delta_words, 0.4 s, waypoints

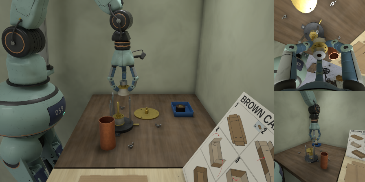R -53 284 813, 0 100 0, 0 0 -100, 41, tips 0 -28 147, 24 14 146, -25 15 146. Camera 1274, 0 35 94, 100 0 0

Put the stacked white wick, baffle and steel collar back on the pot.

R left 28 down 23 away 20 tipaway 0 close 15t500510496i488492495m511493496
